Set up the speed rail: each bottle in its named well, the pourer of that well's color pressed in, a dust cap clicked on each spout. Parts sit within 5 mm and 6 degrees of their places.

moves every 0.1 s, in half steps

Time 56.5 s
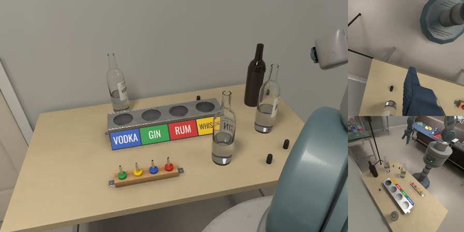C537 R608597373500600500402500481090e569461324

R498498498
B503497500
B512490500
B523480500
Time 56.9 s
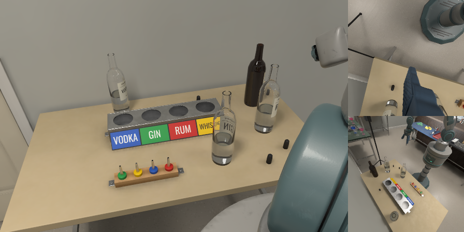C537 R610597376500600501402500481090e571461326

B533472500
B540465500
B545462500
B545461500
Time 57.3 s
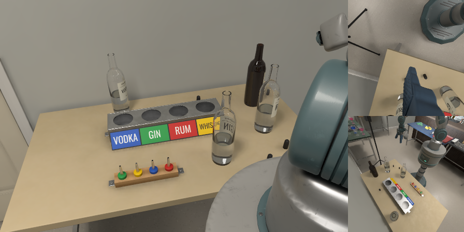C537 R622597397500600500402500481090e581461345

B542464500
B536469500
B527477500
B516486500
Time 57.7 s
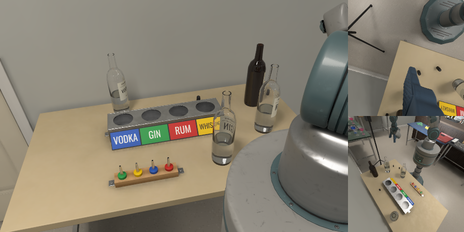C537 R631597413500600500402500481090e591461362

hold
hold
hold
hold
